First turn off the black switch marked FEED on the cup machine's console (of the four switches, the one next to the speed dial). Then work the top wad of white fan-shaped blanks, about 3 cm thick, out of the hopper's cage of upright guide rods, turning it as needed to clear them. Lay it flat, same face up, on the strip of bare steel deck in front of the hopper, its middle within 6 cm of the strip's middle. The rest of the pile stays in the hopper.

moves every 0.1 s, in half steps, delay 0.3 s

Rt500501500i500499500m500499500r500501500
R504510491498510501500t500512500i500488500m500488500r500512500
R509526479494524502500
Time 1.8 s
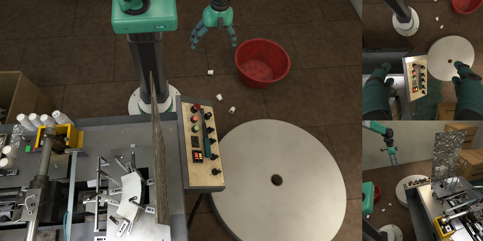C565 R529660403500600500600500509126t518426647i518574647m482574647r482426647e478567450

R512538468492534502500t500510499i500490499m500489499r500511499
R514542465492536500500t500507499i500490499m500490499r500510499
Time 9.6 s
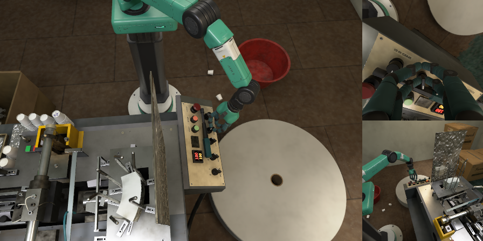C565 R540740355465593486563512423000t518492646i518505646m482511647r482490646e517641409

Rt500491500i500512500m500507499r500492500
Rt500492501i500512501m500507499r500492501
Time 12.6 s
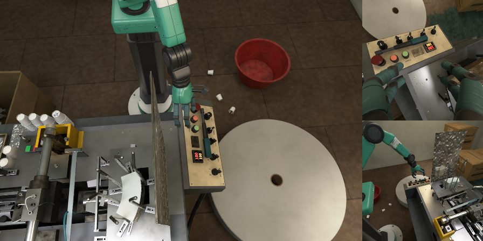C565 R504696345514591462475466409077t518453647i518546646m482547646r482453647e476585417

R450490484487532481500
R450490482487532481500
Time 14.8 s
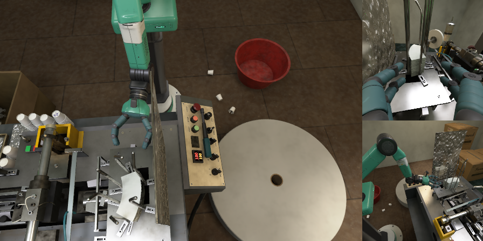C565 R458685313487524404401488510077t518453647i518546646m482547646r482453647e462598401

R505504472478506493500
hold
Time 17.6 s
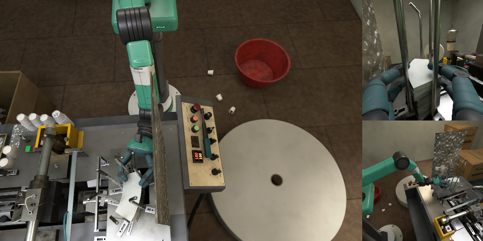C565 R461691285481500402402500519029t518468645i518513641m482536646r482464646e466627386

hold
Ri500498499m500465489
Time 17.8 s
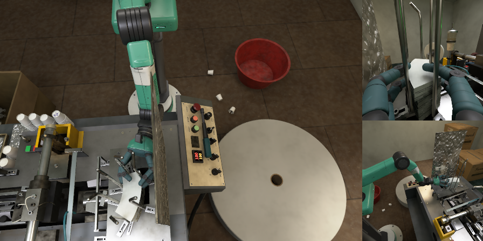C565 R461691285481500402402500519023t518469645i518507638m482536646r482464646e466627386

Ri500497499
hold
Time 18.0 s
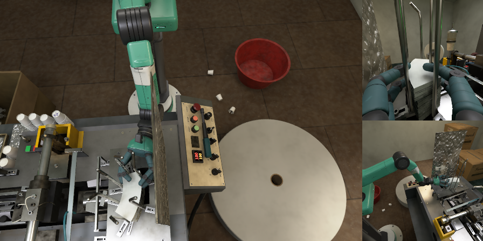C565 R461691285481500402402500519024t518469645i518509640m482536646r482464646e466627386

hold
R489492505
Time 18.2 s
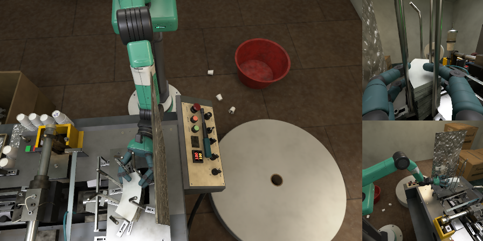C565 R461691285481500402402500519024t518469645i518509640m482536646r482464646e466627386

R487480505m500464488
R487454505503500495500
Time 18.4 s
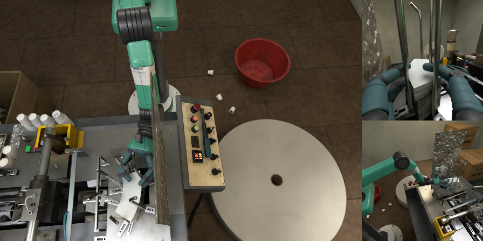C565 R461691285481500402402500519023t518469645i518508640m482536646r482464646e466627386

R487428505504500493500
R487408505508500490500
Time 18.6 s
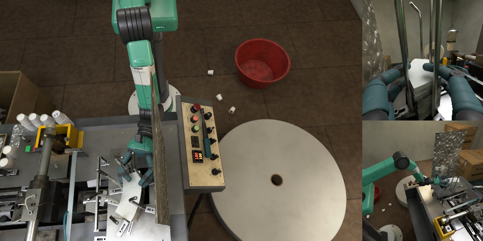C565 R461691284481501402402500519023t518469645i518508640m482536646r482464646e466627386

R487400505510502489500t500517496m500466490r500532491
R487394505507502488500
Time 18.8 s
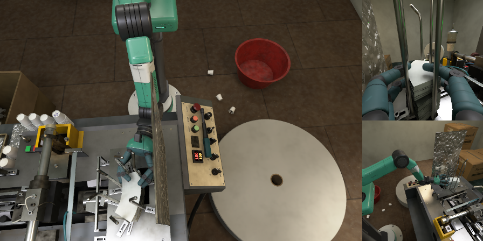C565 R461687284481503402402500519022t518469645i518507639m482536646r482464646e466624387

R487394505507500488500
R485402504507500486500
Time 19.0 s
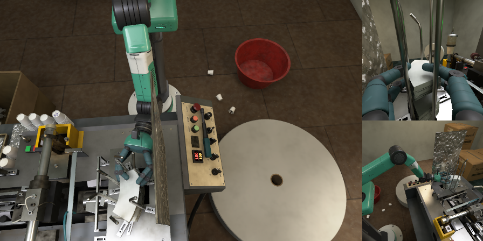C565 R461679284481507402402501519021t518469645i518507639m482537646r482464646e465616390

R483408505504500484500
R485418506502500483500r500531490
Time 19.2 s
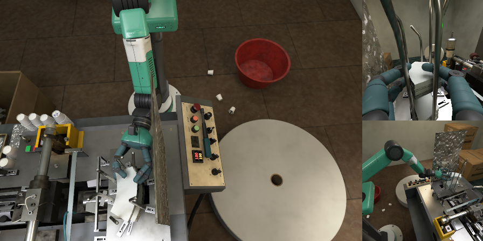C565 R461670284481511402402502520020t518470645i518506639m482537647r482465646e464608394

R486432508500500484500r500532490
R487456507499500488500t501511497m500465489r500533490
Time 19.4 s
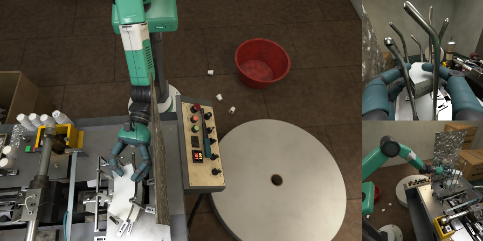C565 R461662284481515403402505520020t518470645i518506639m482537647r482465646e463601398

Rt500499500i500501500m500468490r500532491
Rt500497501i500503501m500471491r500531492
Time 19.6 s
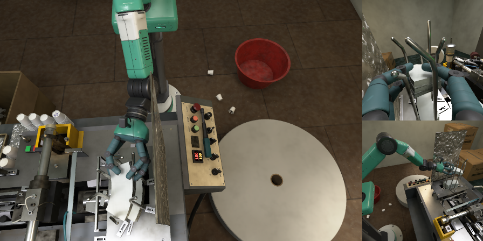C565 R461655284482517403402509520011t518478643i518506639m482536647r482464646e462597401

R499498502500500500500t500497501i500504502m500473492r500528493
hold
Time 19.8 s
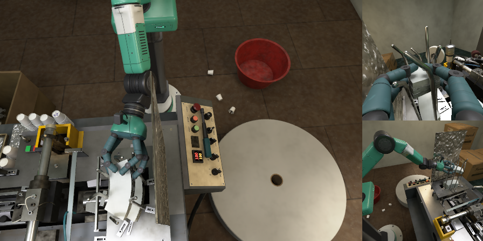C565 R460653284483518403403512519005t518485642i518506639m482535647r482463646e461594403

hold
hold
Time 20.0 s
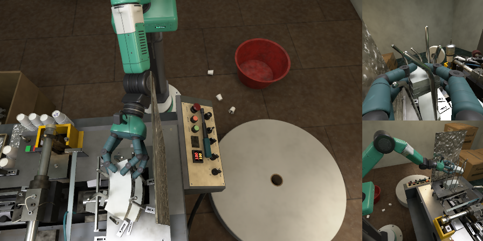C565 R460653284483518403403512519009t518482642i518507639m482535647r482463646e461594404

hold
R497490503498502499500r500529493
